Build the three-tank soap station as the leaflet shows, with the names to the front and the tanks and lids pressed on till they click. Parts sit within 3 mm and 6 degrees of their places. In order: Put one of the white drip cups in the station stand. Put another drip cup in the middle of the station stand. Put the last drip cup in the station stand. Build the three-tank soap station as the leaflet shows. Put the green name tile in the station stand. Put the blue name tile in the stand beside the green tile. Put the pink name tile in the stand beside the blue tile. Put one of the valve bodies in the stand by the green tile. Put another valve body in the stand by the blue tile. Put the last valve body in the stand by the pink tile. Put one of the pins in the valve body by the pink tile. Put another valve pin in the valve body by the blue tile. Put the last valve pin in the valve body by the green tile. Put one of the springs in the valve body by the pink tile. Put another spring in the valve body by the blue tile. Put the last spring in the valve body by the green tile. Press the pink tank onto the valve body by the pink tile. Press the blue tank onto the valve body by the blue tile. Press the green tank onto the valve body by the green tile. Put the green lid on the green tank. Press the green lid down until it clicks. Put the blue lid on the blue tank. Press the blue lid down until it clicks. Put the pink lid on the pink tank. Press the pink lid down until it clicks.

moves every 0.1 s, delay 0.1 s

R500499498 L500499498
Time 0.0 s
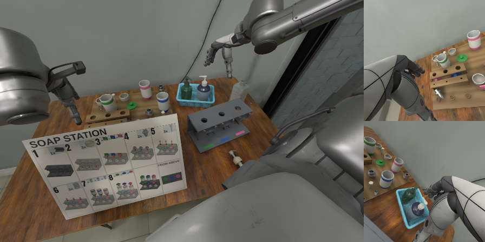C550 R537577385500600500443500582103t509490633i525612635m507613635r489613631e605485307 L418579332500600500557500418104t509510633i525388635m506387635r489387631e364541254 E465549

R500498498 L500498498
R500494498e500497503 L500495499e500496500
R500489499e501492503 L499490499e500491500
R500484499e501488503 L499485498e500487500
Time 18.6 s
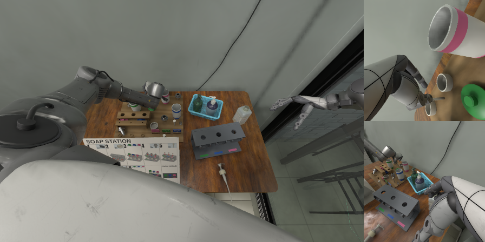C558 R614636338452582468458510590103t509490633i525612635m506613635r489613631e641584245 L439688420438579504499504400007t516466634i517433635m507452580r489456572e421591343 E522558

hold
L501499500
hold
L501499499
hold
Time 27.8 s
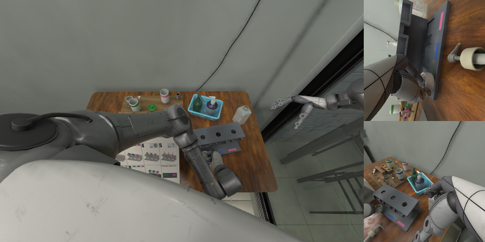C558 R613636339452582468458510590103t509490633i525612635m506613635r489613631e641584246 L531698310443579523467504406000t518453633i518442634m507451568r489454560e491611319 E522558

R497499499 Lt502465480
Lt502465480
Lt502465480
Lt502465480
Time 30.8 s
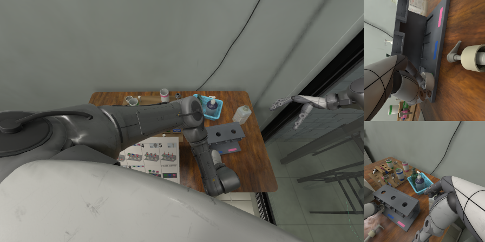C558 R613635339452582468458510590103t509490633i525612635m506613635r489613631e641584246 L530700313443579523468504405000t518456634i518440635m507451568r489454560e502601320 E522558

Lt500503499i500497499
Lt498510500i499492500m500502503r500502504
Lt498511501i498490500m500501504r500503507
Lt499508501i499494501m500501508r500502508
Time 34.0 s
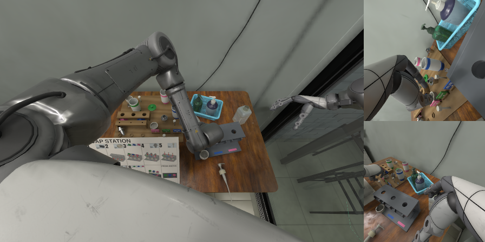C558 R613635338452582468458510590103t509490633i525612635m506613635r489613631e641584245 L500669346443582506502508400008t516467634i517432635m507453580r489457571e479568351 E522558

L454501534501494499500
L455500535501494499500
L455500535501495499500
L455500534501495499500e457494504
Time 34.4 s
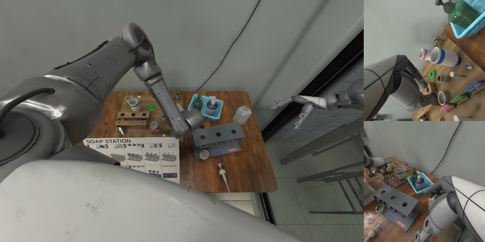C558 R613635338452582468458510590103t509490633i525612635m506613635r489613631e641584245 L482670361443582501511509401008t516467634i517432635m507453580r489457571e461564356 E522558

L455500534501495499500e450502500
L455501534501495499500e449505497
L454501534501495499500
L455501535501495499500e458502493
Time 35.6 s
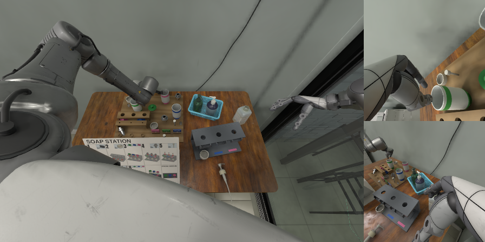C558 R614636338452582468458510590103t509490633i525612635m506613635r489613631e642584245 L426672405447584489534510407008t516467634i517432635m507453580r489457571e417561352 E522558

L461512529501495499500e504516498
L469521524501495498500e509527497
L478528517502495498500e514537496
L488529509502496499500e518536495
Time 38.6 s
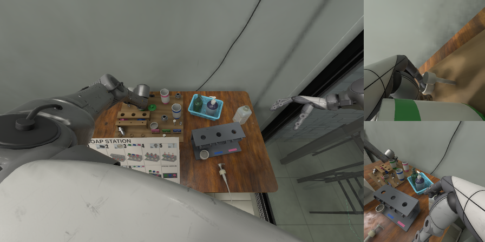C558 R614636338452582468458510590103t509490633i525612635m506613635r489613631e642584245 L409703419451586485546511412008t516467634i517432635m507453580r489457571e432598341 E522558

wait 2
Lt500498500i500502500
Lt500496500i500504500
hold
Lt500497500i500504500
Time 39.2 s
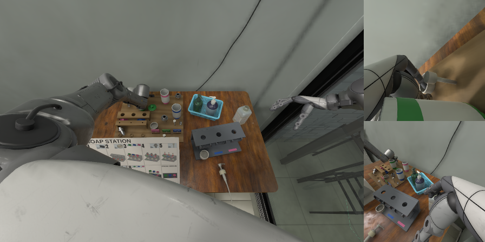C558 R614636338452582468458510590103t509490633i525612635m506613635r489613631e642584245 L409703419451586485546511412004t516465634i517435635m507453580r489457571e432597341 E522558

Lt500497500i500504500
Lt500497500i500504500
Lt501497500i501505500
Lt501497500i501505500
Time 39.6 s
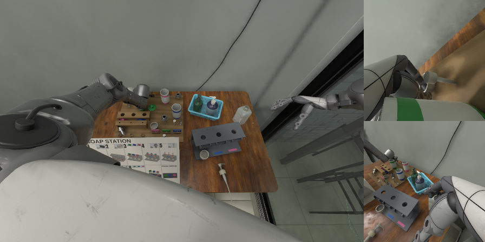C558 R614636338452582468458510590103t509490633i525612635m506613635r489613631e642584245 L409703419451586485546511412000t517461634i517439635m507453580r489457571e432597341 E522558

Lt501497500i501505500
Lt500497501
Lt500496499i500506498
L499498498t502481492i504520490m500500497r500500497
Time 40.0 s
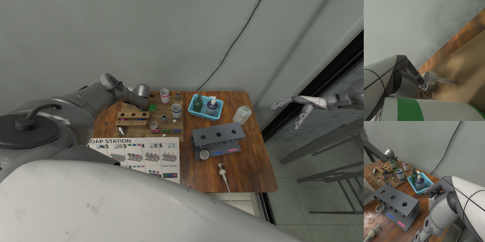C558 R614636338452582468458510590103t509490633i525612635m506613635r489613631e642584245 L409702419451586485546511412000t517459635i518443636m507453580r489457571e432597341 E522558

Lt504468483i507533481
Lt505462479i508536477m500500496r500500497
L500493498t505463480m500500497r500500497
L500482498t505464480m500500497r500500497e492479511
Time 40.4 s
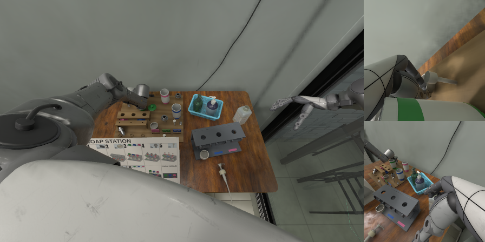C558 R614636338452582468458510590103t509490633i525612635m506613635r489613631e642584245 L409702419451586485545511412000t517457633i518445635m507453577r489457568e431597341 E522558

L499469499t505464481m500500497r500500497e484463517
L499457498t505464481m500500497r500499497e478453517
L502449496t505464481m500500497r500499497e476450514
L506446494t505464480m500500497r500499497e480449511
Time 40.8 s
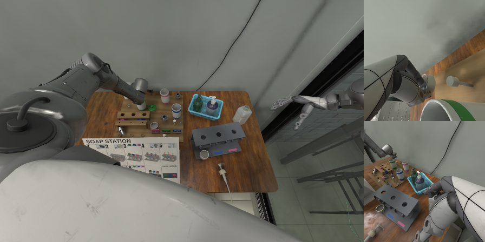C558 R614635338452582468458510590103t509490633i525612635m506613635r489613631e642584245 L409688419451586486545512411000t517457633i518445635m507453573r489456564e424582347 E522558

L513451488499501500500t505464480m500500497r500499497
L523458480499505500500t505464480m500500497
L533470473499508500500t504464481m500499498r500499498
L539483468499510500500t504464481m500499498r500498499
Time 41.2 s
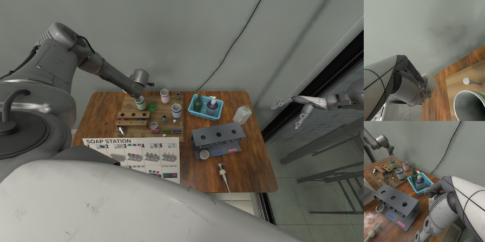C558 R614636338452582468458510590103t509490633i525612635m506613635r489613631e642584245 L416669413450586489540512409000t517457633i518445635m507453569r489455561e414562350 E522558

L542493466499510500500t504464481e505492503
L543497465499510500500t504464481e511497505
L543499466499510500500t504464481e513500505
L543501465499510500500t504464481e515504505
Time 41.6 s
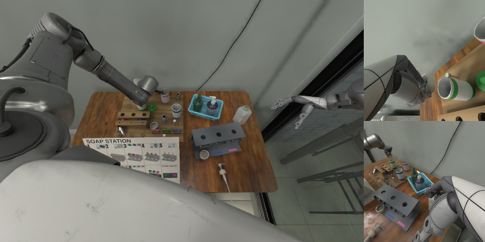C558 R614636338452582468458510590103t509490633i525612635m506613635r489613631e642584245 L434666400449586497526512404000t517457633i518445635m507452568r489453560e414556351 E522558

L544500465499511500500t504464481e520508506
L543500465499511500500t504464480e521508506
L542500465499510500500t504464480e523508506
L543500465499510500500t504464481
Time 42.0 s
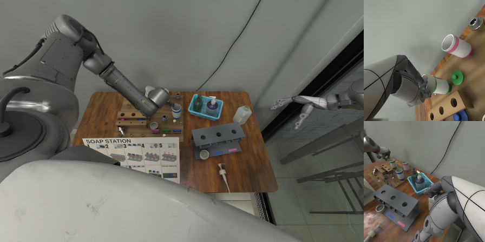C558 R614636338452582468458510590103t509490633i525612635m506613635r489613631e642584245 L452666385449586504510511401000t517457633i518445635m507452568r489453560e420558353 E522558

L543499465500510500500t504464481
L542500465500510501500t504464481e530514504
L542500466500510500500t504464480e533512504
L542500466499510500500t504464480e534514502
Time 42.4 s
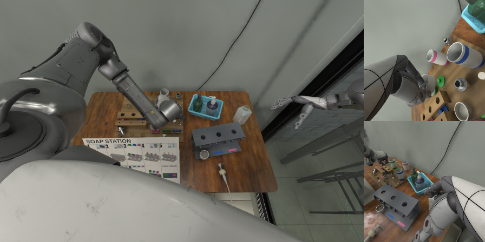C558 R614636338452582468458510590103t509490633i525612635m506613635r489613631e641584245 L470667371450586512495511401000t517457633i518445635m507452568r489453560e430564355 E522558

L542500465499511500500t504464480e534516500
L542500466500511500500t504464480e537515499
L542500466500510500500t504464481e538514498
L542499466500510500500t504464481e539514496
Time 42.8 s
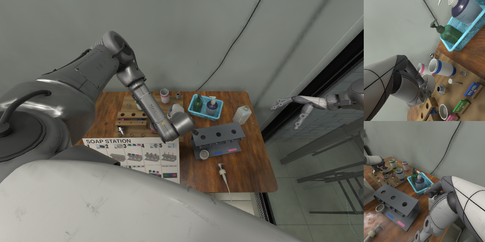C558 R614636338452582468458510590103t509490633i525612635m506613635r489613631e641584245 L489667357453586520480511403000t517457633i518445635m507452568r489453560e445569355 E522558

L541500466500510500500t504464481e539514494
L541500466500511500500t504464480e539513492
L541500466500511500500t504464480e539512490
L541499465499510500500t504464480e539512488
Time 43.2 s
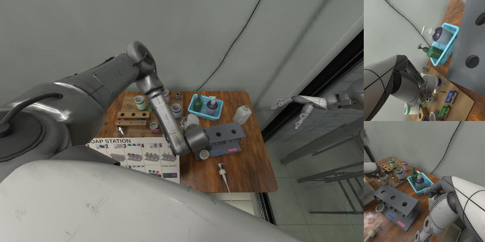C558 R614636338452582468458510590103t509490633i525612635m506613635r489613631e641584245 L507667343456586527465511407000t517457633i518445635m507452568r489453560e461576353 E522558

L541499466499510500500t504464481e540510486
L541499466500511499500t504464481e539509485
L541499467500511499500t504464480e538508483
L541500466500510499500t504464480e537507481
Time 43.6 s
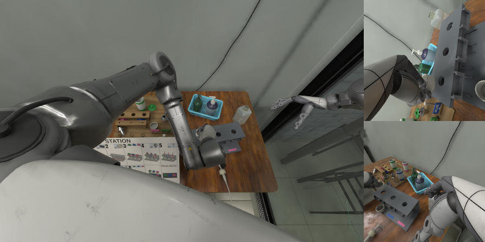C558 R614636338452582468458510590103t509490633i525612635m506613635r489613631e641584245 L525666329460586533451511414000t517457633i518445635m507452568r489453560e478580347 E522558

L540501467500510499500t504464480e537506479
L539504467500511499500t504464480e534507478
L536511470499510500500t504464480e531509476
L531521474499509500500t504464480e526513475
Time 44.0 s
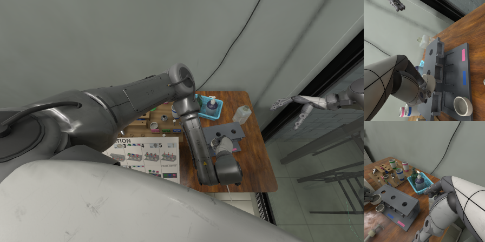C558 R613636338452582468458510590103t509490633i525612635m506613635r489613631e641584246 L543668316466586539438511422000t517457633i518445635m507452568r489453560e494584338 E522558

L523531481500507499500t504464480e513524476
L512539489t504464480e493540478
L503541499t504464480e482541482
L497539509t504464480e482531488
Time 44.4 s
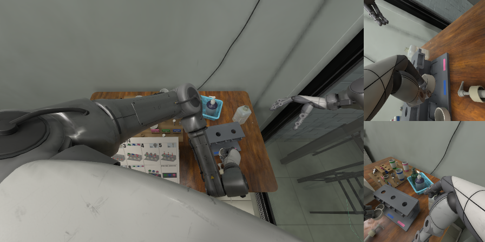C558 R613636339452582468458510590103t509490633i525612635m506613635r489613631e640584246 L551682309468585541433510427000t517457633i518445635m507452568r489453560e499594327 E522558

L494533515t504464480e481523493
L494527517t504464480e479521496
L495518513t504464480e482516497
L495509507t504464480
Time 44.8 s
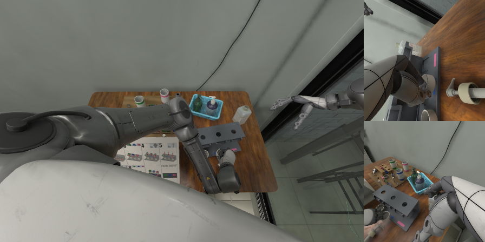C558 R613636339452582468458510590103t509490633i525612635m506613635r489613631e641584246 L551695315468586541433510427000t517457633i518445635m507452568r489453560e492606323 E522558

Lt504464480
Lt504464480
Lt504464480
L499499500t504464480
Lt504464480
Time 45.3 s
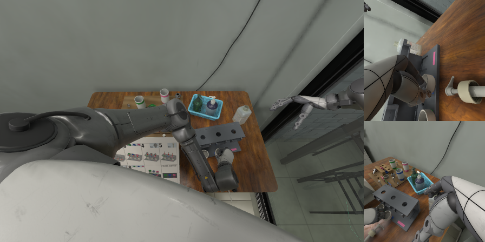C558 R613636339452582468458510590103t509490633i525612635m506613635r489613631e641584246 L550697316469586541433511427000t517457633i518445635m507452568r489453560e490608322 E522558

R497498500 L499500501t504464480
Lt504464480
Lt504464480
Lt504464480
Lt504464480
L499499500t504464480
L499502504t504464480
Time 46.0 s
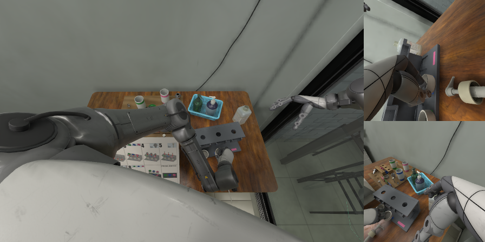C558 R613636339452582468458510590103t509490633i525612635m506613635r489613631e641584246 L550697316469586541433511427000t517457633i518445635m507452568r489453560e489608322 E522558

L498505508t504464480e494505499
L498506506t504464480e491508498
L498505503t504464480e493508496
L499503501t504464480e496505497
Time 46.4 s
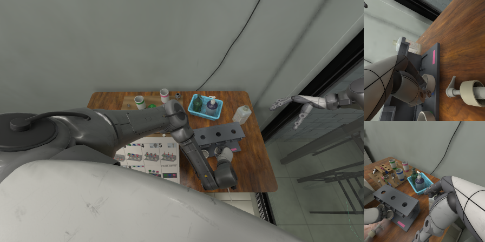C558 R613636339452582468458510590103t509490633i525612635m506613635r489613631e641584246 L550699318469586541433510427000t517457633i518445635m507452568r489453560e487610322 E522558

Lt504464480
Lt504464480
Lt504464480
Lt502471486i506529484
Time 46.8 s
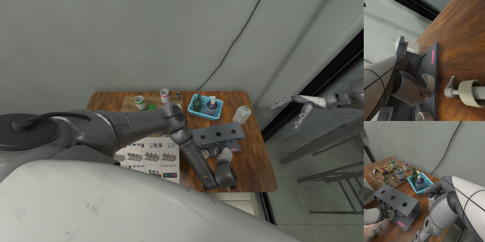C558 R613635339452582468458510590103t509490633i525612635m506613635r489613631e641584246 L550700319469586541433511427000t517457633i518445635m507452568r489453560e486611321 E522558

Lt501488496i502512495
Lt500501500i500499500
hold
hold
Lt500500499i500500499
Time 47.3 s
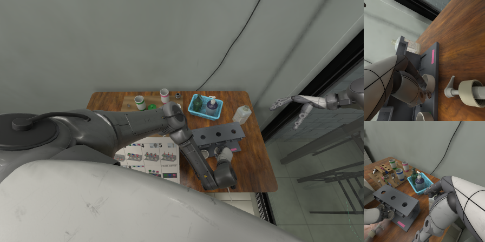C558 R613635339452582468458510590103t509490633i525612635m506613635r489613631e641584246 L550700319469586541433511427000t517459634i518443635m507452568r489453560e486611321 E522558

Lt500502499i500498499
Lt499506500i499492500m500500502r500501503
Lt498509501i498488500m500503505r500501505
Lt499506501i499491501m500501507r500501506
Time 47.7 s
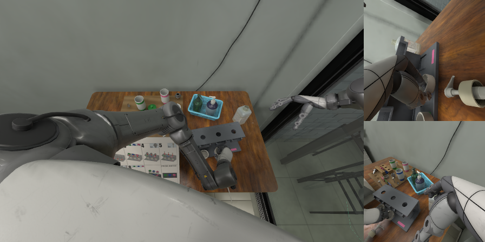C558 R613635339452582468458510590103t509490633i525612635m506613635r489613631e641584246 L550700319469586541433511427000t517461633i518441634m507452568r489453561e486611321 E522558

Li499496501m500500504r500501506
Lm500500503r500501505
Lm500500502r500502504
Lt500499500m500500502r500502503
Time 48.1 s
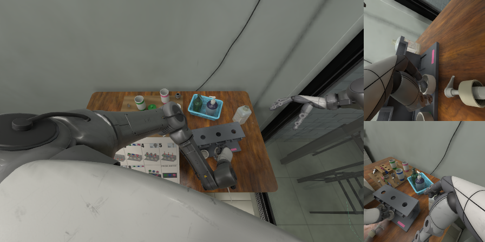C558 R613635339452582468458510590103t509490633i525612635m506613635r489613631e641584246 L550700319469586541433511427009t516467634i517431636m507453574r489455568e486611321 E522558

Lm500500502
L499498499m500500502
Lm500500502
L499498500m500500502
L499497500m500500502
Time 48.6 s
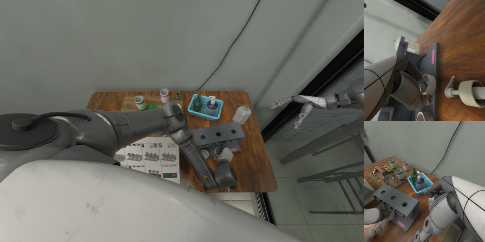C558 R613635339452582468458510590103t509490633i525612635m506613635r489613631e641584246 L550700319469586541433511427007t516466634i516432636m507454577r489457571e486611321 E522558

L502489495m500500502
L505479491m500499502
L504468492
L502460496500501500500e503482516
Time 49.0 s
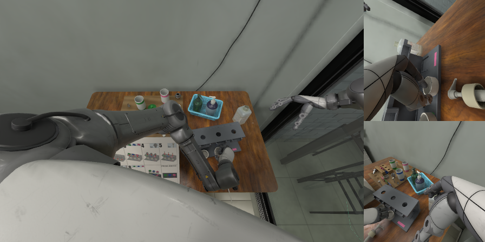C558 R613635339452582468458510590103t509490633i525612635m506613635r489613631e641584246 L552695317469586541433511427007t516466634i516432636m507454579r489457571e487610322 E522558

L502460499498504501500e503477520
L505466501496507502500e502476520
L507476500495511503500
L508484500493515503500
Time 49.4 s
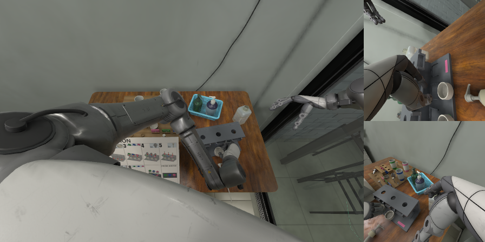C558 R613636339452582468458510590103t509490633i525612635m506613635r489613631e641584246 L554680316471587540428508431007t516466634i516432636m507453580r489457571e487602330 E522558

L509488499492517503500
L509487499492517502500
L509486498493518501500e497474518
L508485499493518501500e497472518
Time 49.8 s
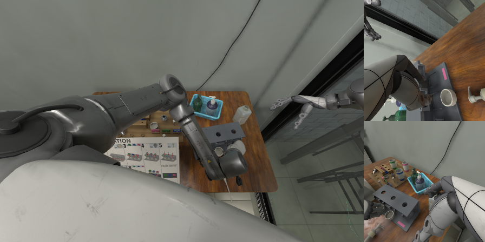C558 R613636339452582468458510590103t509490633i525612635m506613635r489613631e641584246 L558674315476590537414498449007t516466634i516432636m507453580r489457571e486593337 E522558

L506485499493518501500e495473516
L505485499494518500500e492475515
L504485499494519500500e491475515
L503485500495519500500e490475515
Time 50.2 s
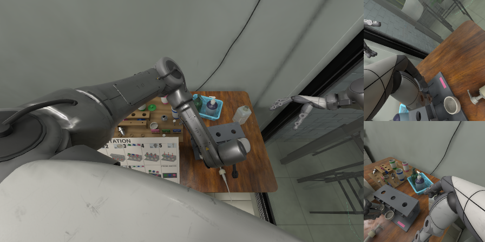C558 R613636339452582468458510590103t509490633i525612635m506613635r489613631e641584246 L562668315484593535404494474007t516466634i516432636m507453580r489457571e484582344 E522558

L501485502495519499500e488476514
L499486503495519498500e486477513
L497488505495519498500
L496489507496519497500
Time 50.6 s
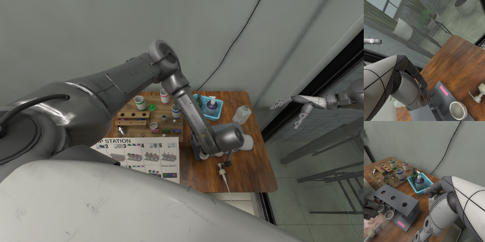C558 R613636339452582468458510590103t509490633i525612635m506613635r489613631e641584246 L564662315494595531400493502007t516466634i516432636m507453580r489457571e480571350 E522558

L493491511496518496500
L490492516496518496500
L484495524497518495500
L477498531497518494500
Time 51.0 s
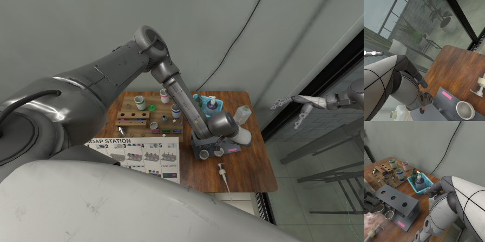C558 R613636339452582468458510590103t509490633i525612635m506613635r489613631e641584246 L562658319507596526404499529007t516466634i516432636m507453580r489457571e471564354 E522558

L469503537498516493500
L464506540498514493500
L460510540499512494500
L457512539499511494500
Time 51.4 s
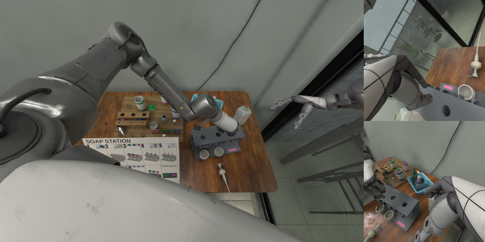C558 R613636338452582468458510590103t509490633i525612635m506613635r489613631e641584245 L552659333522595521414508551007t516466634i516432636m507453580r489457571e450564357 E522558

L454513535500508495500
L452513532500506496500
L451513530501505496500
L451513529501505496500
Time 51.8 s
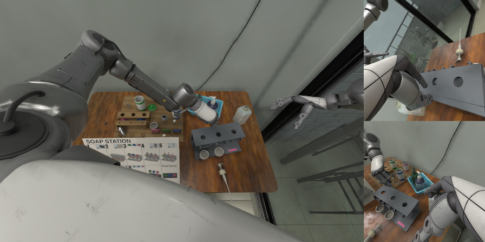C558 R613636338452582468458510590103t509490633i525612635m506613635r489613631e641584245 L534664348531593517423514562007t516466634i516432636m507453580r489457571e430569354 E522558

L450512526501504497500
L448510522501503497500
L447509519501503497500
L446508517501503498500
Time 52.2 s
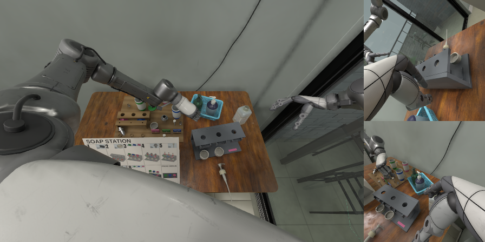C558 R613635338452582468458510590103t509490633i525612635m506613635r489613631e641584245 L514669360537591516428518567007t516466634i516432636m507453580r489457571e415572348 E522558

L447507516501502498500
L447507515501502498500
L446505512501503498500
L444502508
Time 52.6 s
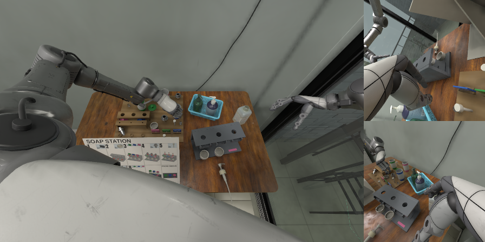C558 R614635338452582468458510590103t509490633i525612635m506613635r489613631e642584245 L491672367542590516431519570007t516466634i516432636m507453580r489457571e403573342 E522558

L444501505501502499500
L444500504501502499500
L445502504501502499500
L448505504501502499500
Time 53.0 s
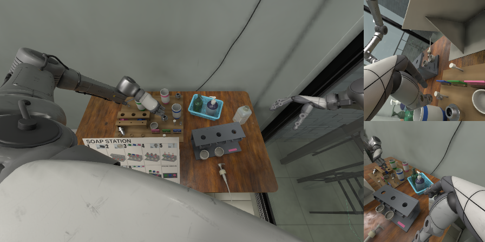C558 R614635338452582468458510590103t509490633i525612635m506613635r489613631e642584245 L467673371544588516434520572007t516466634i516432636m507453580r489457571e393571336 E522558

L463517503
L481529501500501500500
L494533499
L500529499
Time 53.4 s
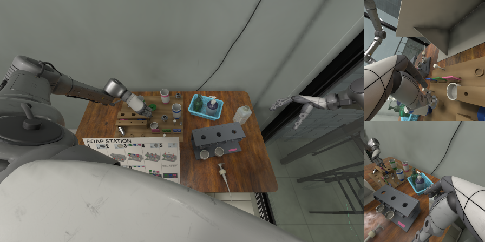C558 R614635339452582468458510590103t509490633i525612635m506613635r489613631e642584246 L452679372546587516436521574007t516466634i516432636m507453580r489457571e391576333 E522558

L502516499
L501505498
hold
L500499498
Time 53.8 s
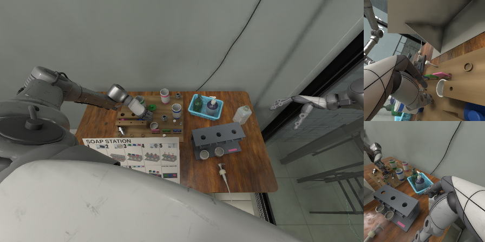C558 R614635338452582468458510590103t509490633i525612635m506613635r489613631e642584245 L451688372546588515436521574007t516466634i516432636m507453580r489457571e395583332 E522558

hold
hold
R501500499
R502500498 L501499499
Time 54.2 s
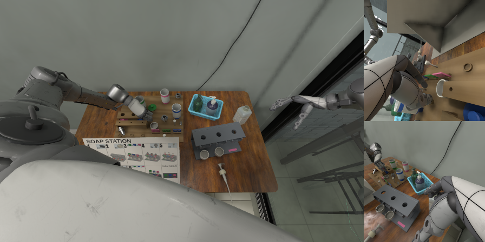C558 R614635339452582468458510590103t509490633i525612635m506613635r489613631e642584245 L451688372546588516436520574007t516466634i516432636m507453580r489457571e395583332 E522558

hold
hold
hold
L501511498e510511502
L501523498e517522500
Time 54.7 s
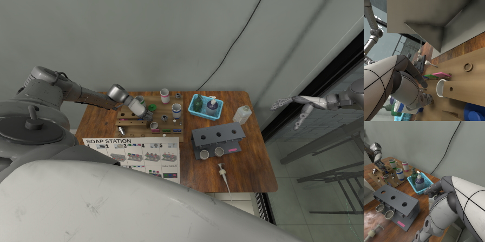C558 R614636338452582468458510590103t509490633i525612635m506613635r489613631e642584245 L451688372546588516436520574007t516466634i516432636m507453580r489457571e395583333 E522558

L501528498e521528498
L500526498
L501520498500499500500
L500514498
